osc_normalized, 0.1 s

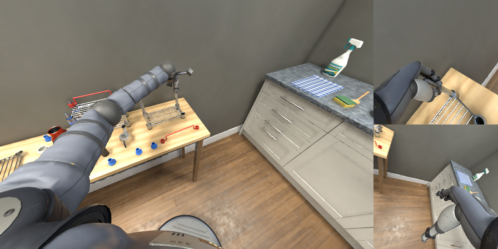R 331 -449 321, 0 0 -100, 99 14 0, 96, tips 15 -12 123, 21 106 124, 4 106 125, -13 107 122, -28 104 102. L 767 244 147, 9 -2 -100, -96 -27 -8, 2, tips 16 -38 124, 25 -53 125, 6 -57 124, -10 -43 56, -22 -42 51. Camera 128 19 576, 66 16 -74, 24 -97 0

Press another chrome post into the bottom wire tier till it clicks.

[0.000, 0.000, 0.000, 0.000, 0.000, 0.000, -1.00, 0.000, 0.000, 0.000, 0.000, 0.000, 0.000, 0.000, 0.000, 0.000, 0.000, 0.000, 0.000, 0.000, 0.000, 0.000, -0.002, -0.001, -0.016, 0.000, 0.000, 0.000, 1.00, 0.000, 0.044, 0.012, 0.006, -0.019, 0.006, 0.000, -0.019, 0.006, 0.000, 0.000, 0.000, 0.000, 0.000, 0.000]
